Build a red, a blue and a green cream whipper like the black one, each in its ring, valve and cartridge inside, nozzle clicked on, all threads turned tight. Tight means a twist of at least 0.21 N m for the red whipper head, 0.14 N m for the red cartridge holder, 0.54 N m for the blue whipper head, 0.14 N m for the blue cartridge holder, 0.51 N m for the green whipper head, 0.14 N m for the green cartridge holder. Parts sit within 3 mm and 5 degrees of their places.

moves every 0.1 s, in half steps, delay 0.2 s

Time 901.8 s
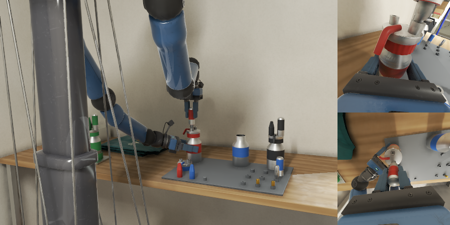C509 R521573640500600500592500461027e506528562 L526608644596526510511500401071e431541591

R500516500
R500510500
hold
R500502500501500498500
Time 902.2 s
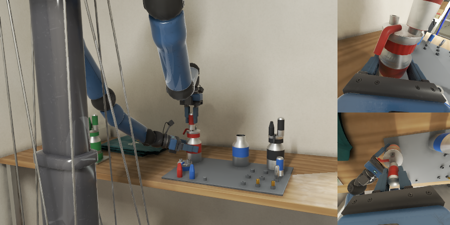C509 R521578639499600500592500461027e506529562 L526608644596526510511500401071e431541591

hold
hold
R500502500500550500500
R500502500501600498500
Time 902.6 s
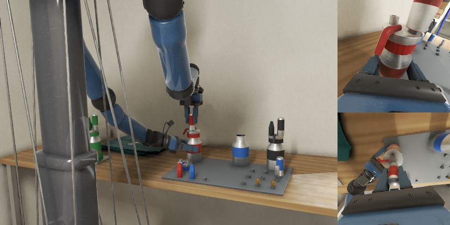C509 R521578640500600500592500461027e506529562 L526608644596526510511500401071e431541591

R500502500501618498500
R502502501501620498500
R502502501500620500500
R501502498500620500500
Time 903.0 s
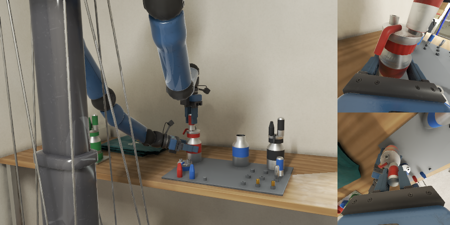C509 R521578640500600500545500411027e506529562 L526608644596526510511500401071e431541591

R501502498500620497500
R501502498498618499500
R501502498498620499500
R501502498498620499500
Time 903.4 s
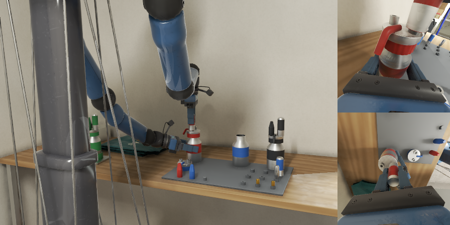C509 R521578640499600500449500414027e506529562 L526608644596526510511500401071e431541591

R501502498498620499500
R501502498498620499500
R501502498498620499500
R500502497500620500500
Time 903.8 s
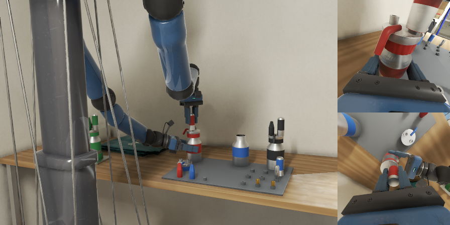C509 R521578640500600501401500486027e506529562 L526608644596526511511500401071e431541591

R500502497500620500500
R500502497499620502500
R501502498499620502500
R500502497499620502500
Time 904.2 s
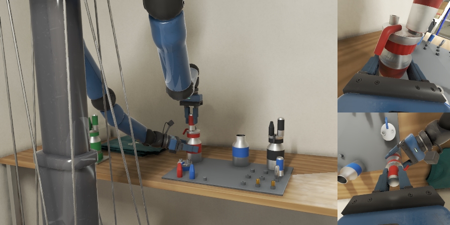C509 R521578640500600501420500560027e506529561 L526608644596526510511500401071e431541591

R498502499500620500500
R498502499500620500500
R498502499499620502500
R498502499502620501500
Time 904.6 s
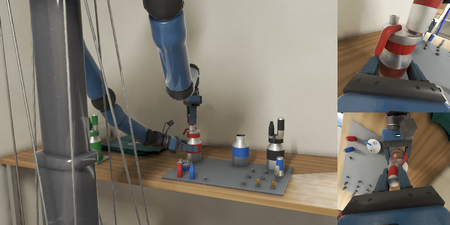C509 R521578640501600500498500600027e506529562 L526608644596526511511500401071e431541591

R498502499502620501500
R498502499500620500500
R500502500500620500500
R500502500500612500500
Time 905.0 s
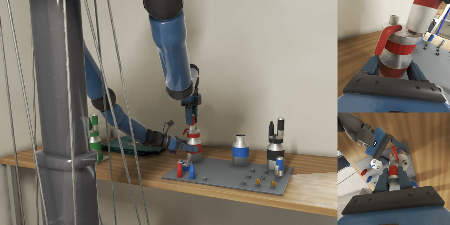C509 R521578640500600500583500555027e506529562 L526608644596526510511500401071e431541591

R500502500500570500500
hold
hold
hold
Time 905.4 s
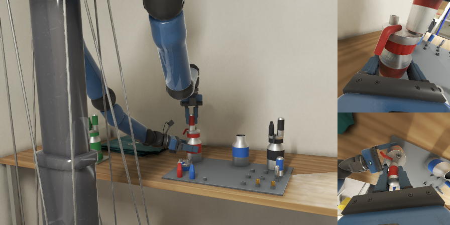C509 R521578640500600499600500505027e506529562 L526608644596526510511500401071e431541591

R500500500
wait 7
R500500500500500500511
hold
hold
hold
hold
hold
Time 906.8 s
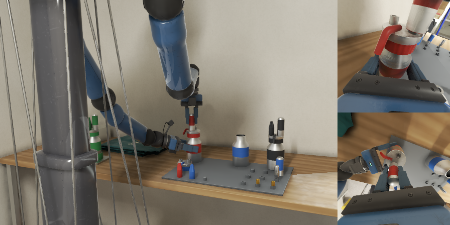C509 R521578640500600499600500505037e506529562 L526608644596526510511500401071e431541591

R500498500500490500500
R500498500503446500500
R500500497502404501500
R500500497500386500500
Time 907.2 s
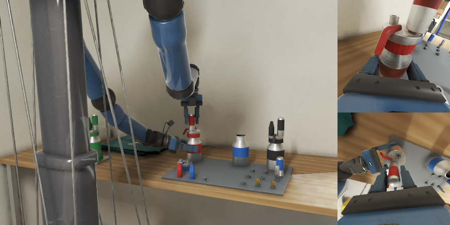C509 R521578640500600499599500514038e506529562 L526608644596526510511500401071e431541591

R500498500500382500500
R500498500500380500500
R500498500500382500500
R500498500500382500500
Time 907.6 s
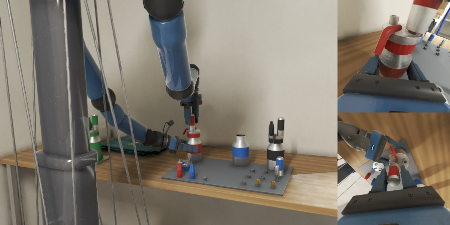C509 R521578640500600500554500584038e506529562 L526608644596526510511500401071e431541591

R500498500500382500500
R500498500500382500500
R498498499500382500500
R498498499500380500500
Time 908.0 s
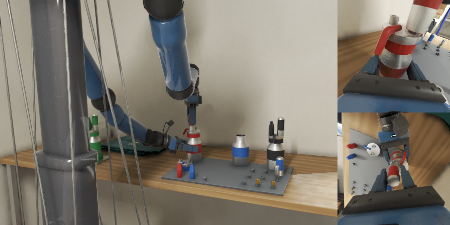C509 R521578640500600500469500595038e506529562 L526608644596526510511500401071e431541591

R501498498500380500500
R501496498500382500500
R500498500500382500500
R500498500500382500500
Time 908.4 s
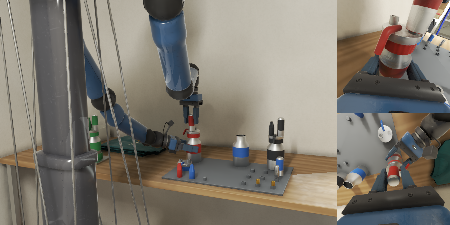C509 R521578640500600500403500523038e506529561 L526608644596526510511500401071e431541591

R500498500500382500500
R500498500500382500500
R498498499500382500500
R498498499500382500500
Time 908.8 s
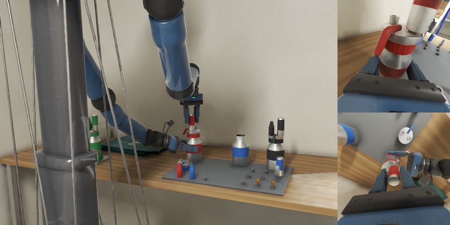C509 R521578640500600500415500448038e506529562 L526608644596526510511500401071e431541591

R500498500500382500500
R500498500500382500500
R501498498500380500500
R500498497500380500500
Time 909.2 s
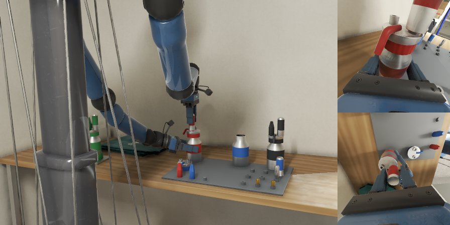C509 R521577640500600500487500401038e506529562 L526608644596526510511500401071e431541591

R500498500500382500500
R500498500500382500500
R500498500502394501500
R498498499502436501500
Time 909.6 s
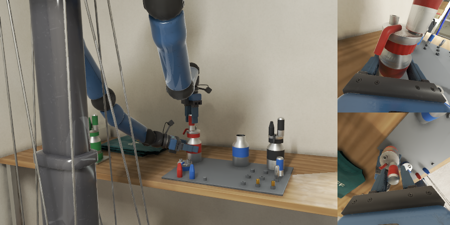C509 R521577640500600499577500437038e506528562 L526608644596526510511500401071e431541591

hold
hold
R500500500500500500478
hold
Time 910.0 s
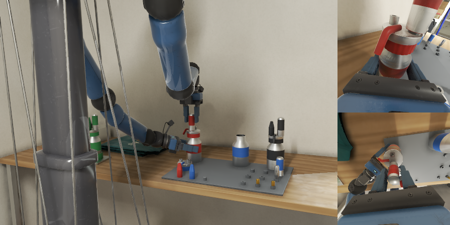C509 R521577640500600500592500461038e506529562 L526608644596526510511500401071e431541591

hold
hold
hold
hold
hold
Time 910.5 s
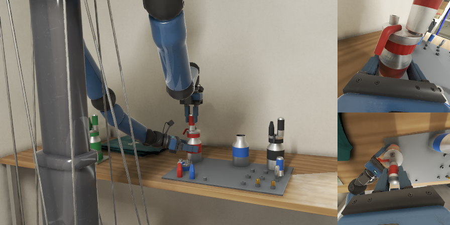C509 R521577640500600500592500461027e506529562 L526608644596526510511500401071e431541591

R500498500500532500500
R498498499500580497500
R498498499500610497500
R501498498498618499500
R501498498500618500500
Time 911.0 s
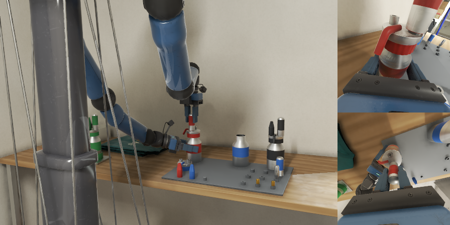C509 R521577640500600500570500429027e506529562 L526608644596526510511500401071e431541591

R500498497498618499500
R498498499498618499500
R500498500498620499500
R500498500497618500500
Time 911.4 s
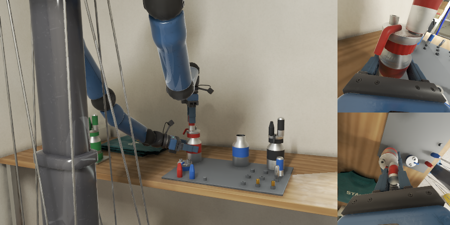C509 R521577640500600500477500403027e506529562 L526608644596526510511500401071e431541591

R500498497497618500500
R500498497500620500500
R500498497500618500500
R498498499497618500500
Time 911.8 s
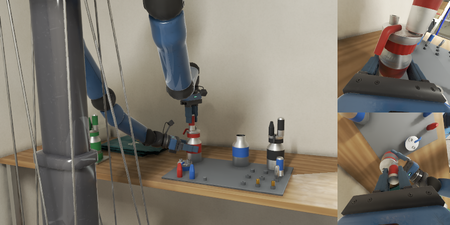C509 R521577640500600500415500447027e506529561 L526608644596526510510500401071e431541591

R498498499499618502500
R498498499499618502500
R498498499499618502500
R498498499499620502500
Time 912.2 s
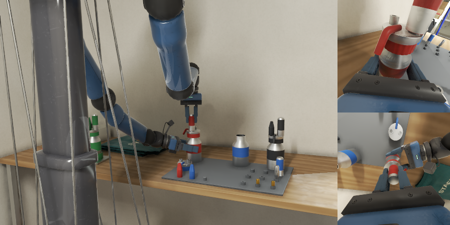C509 R521577640500600501406500534027e506529561 L526608644596526510510500401071e431541591

R498498499500620500500
R498498499500618500500
R498498499502618501500
R500498500502618501500
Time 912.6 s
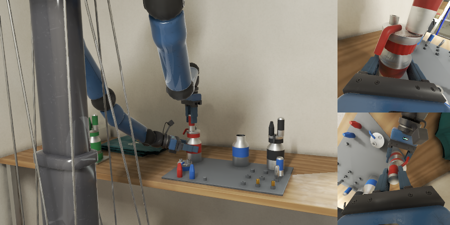C509 R521577640500600500468500595027e506529561 L526608644596526510511500401071e431541591

R500498500500618500500
R500498500500620500500
R500498500500618500500
R500498500500618500500
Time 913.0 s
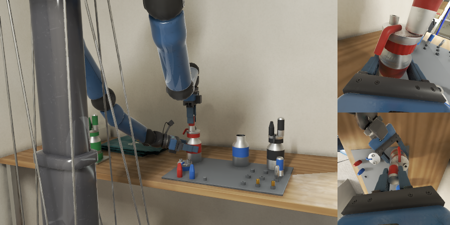C509 R521577640500600500563500578027e506529562 L526608644596526510511500401071e431541591

R498498499501618498500
R498498499501588498500
R500498500500540500500
hold
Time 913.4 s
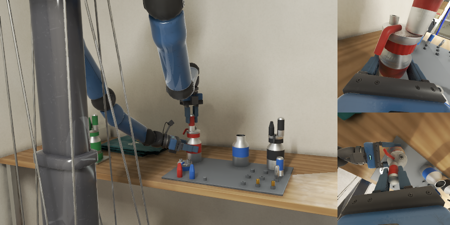C509 R521577640500600500599500514027e506529562 L526608644596526510511500401071e431541591

hold
R498498499501500498511
hold
hold
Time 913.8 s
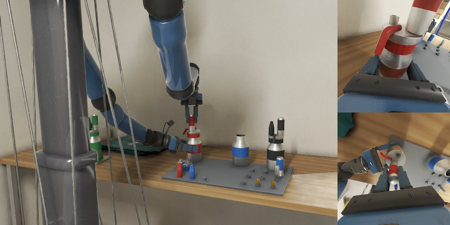C509 R521577640500600500600500504027e506529562 L526608644596526510511500401071e431541591

hold
hold
R501500498500470500500
R501500498500426500500
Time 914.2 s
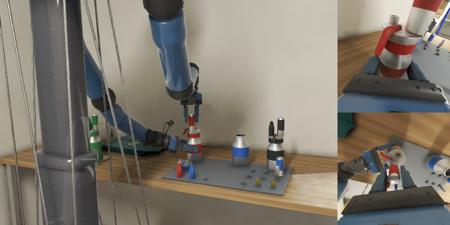C509 R521577640500600500600500504038e506529562 L526608644596526510511500401071e431541591

R501500498500400500500
R500500500500392500500
R500498500500390500500
R498498499500390500500
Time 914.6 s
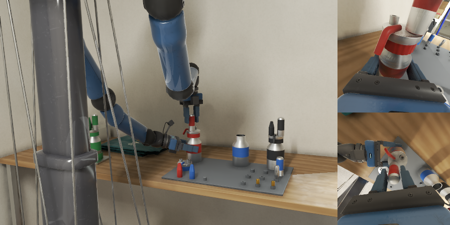C509 R521577640500600500582500557038e506529561 L526608644596526510511500401071e431541591

R498500499500390500500
R500500500500390500500
R500500500500390500500
R500498500500390500500
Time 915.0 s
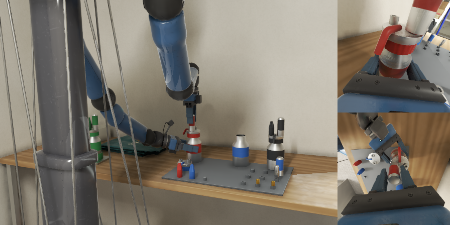C509 R521577640500600500513500599038e506529561 L526608644596526510511500401071e431541591

R498500499500390500500
R498500499500390500500
R501500498500390500500
R501498498500390500500
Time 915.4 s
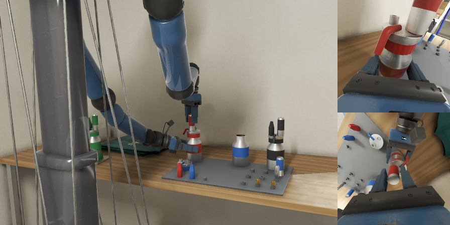C509 R521577640500600500435500576038e506529561 L526608644596526510511500401071e431541591

R500498500500390500500
R500500500500390500500
R498500499500390500500
R498500499500390500500
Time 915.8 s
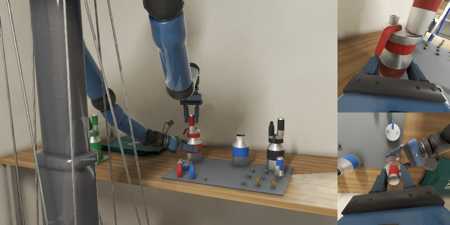C509 R521577640499600500400499503038e506529562 L526608644596526510511500401071e431541591

R500500500500390500500
R500498500500390500500
R501498498500390500500
R501500498500390500500
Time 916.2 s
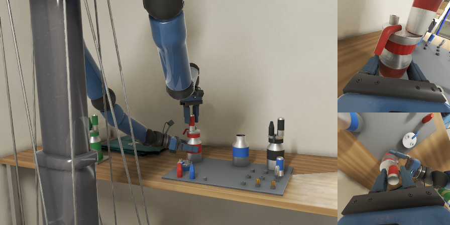C509 R521577640500600499431499428038e506528562 L526608644596526510511500401071e431541591

R500500500500390500500
R498500499500390500500
R498500499500390500500
R500500500502390501500
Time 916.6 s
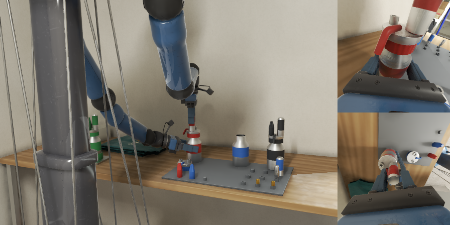C509 R521577640500600499507499400038e506528562 L526608644596526510511500401071e431541591

R500498500502390501500
R501500498500390500500
R501500498500418500500
R500498500500464500500
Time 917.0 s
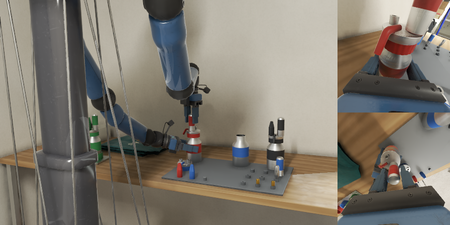C509 R521578640500600500585500447038e506529562 L526608644596526510511500401071e431541591

hold
hold
R498500499500500500478
hold
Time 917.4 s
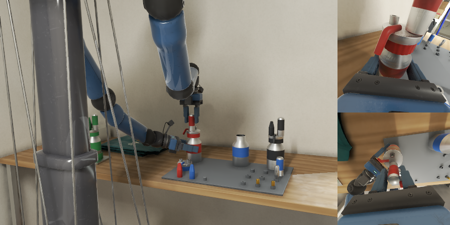C509 R521577640500600500592500461038e506529562 L526608644596526510511500401071e431541591

hold
hold
hold
hold
hold
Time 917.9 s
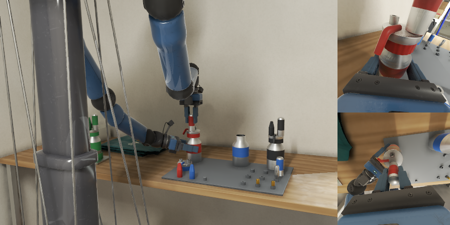C509 R521577640500600499592500461027e506529562 L526608644596526510511500401071e431541591

R500500500501532498500
R500500497503580500500
R500500497503608500500
R500500500500618500500
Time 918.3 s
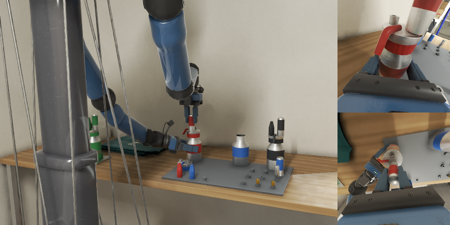C509 R521577639500600500584500445027e506529561 L526608644596526510511500401071e431541591

R500500500498620499500
R500500500498618499500
R501500498500618497500
R500498497500618497500
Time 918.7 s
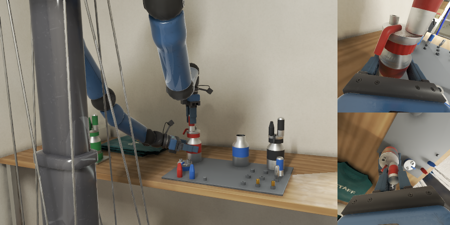C509 R521578640500600500511500401027e506529562 L526608644596526510511500401071e431541591

R500498497498618499500
R501498498498620499500
R501498498498620499500
R500498497498618499500
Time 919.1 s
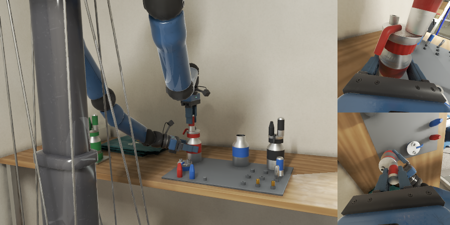C509 R521578640500600500421500438027e506529561 L526608644596526510510500401071e431541591

R500498497497618500500
R500498497497618500500
R500498497497618500500
R498498496497618500500
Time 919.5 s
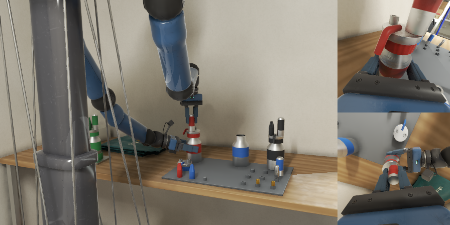C509 R521578640500600501401500512026e506529561 L526608644596526510510500401071e431541591

R498498496497618500500
R497498497497618500500
R497498497499620502500
R497498497499620502500
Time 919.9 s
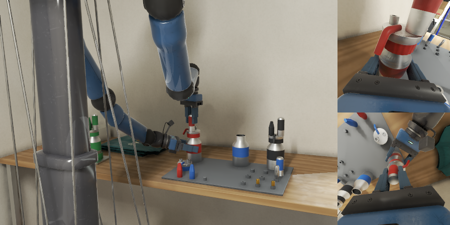C509 R521578640500600501447499585026e506529561 L526608644596526510511500401071e431541591

R497498497499618502500
R498498499499618502500
R498498499499618502500
R498498499500618503500
